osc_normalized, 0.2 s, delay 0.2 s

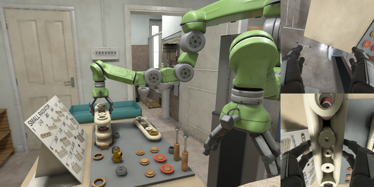R 515 -484 154, 0 0 -100, -94 34 0, 79, tips 18 -47 147, 18 47 147, -18 47 147, -18 -47 147. L 461 251 211, 0 0 -100, 0 -100 0, 126, tips 18 74 147, 18 -74 147, -18 -74 147, -18 74 147. Base. Camera 849 405 458, -55 -81 -21, -82 57 -2

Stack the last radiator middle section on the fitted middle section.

[-0.001, 0.002, -0.085, 0.012, 0.009, 0.000, -0.01, 0.000, 0.000, 0.000, 0.000, 0.000, 0.000, 0.000, 0.000, 0.000, 0.000, 0.000, 0.000, 0.000, 0.000, 0.000, 0.000, 0.000, 0.000, -1.00, 0.000, 0.000, 0.000, 0.000, 0.000, 0.000, 0.000, 0.000, 0.000, 0.000, 0.000, 0.000, 0.000, 0.000, 0.000]
